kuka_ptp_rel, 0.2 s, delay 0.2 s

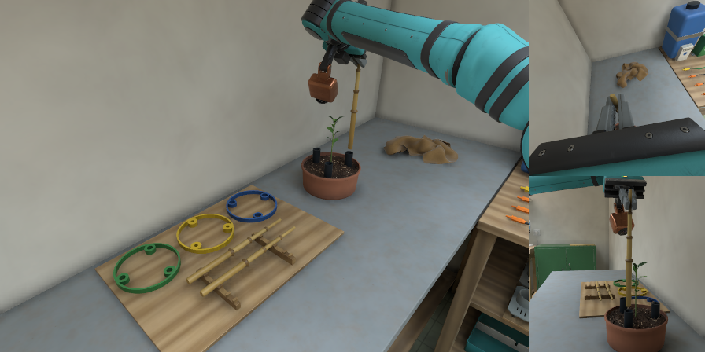R joints 41 14 70 -52 78 -106, 548 -649 394, -31 -76 -57, -93 37 0, 7. Base. Camera 433 347 590, 33 -80 -50, -93 -37 -3

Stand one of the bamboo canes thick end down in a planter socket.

PTP_REL {A1 -0.04, A2 -0.14, A3 1.48, A4 -0.25, A5 -0.78, A6 1.11}
GRIP(0.0)
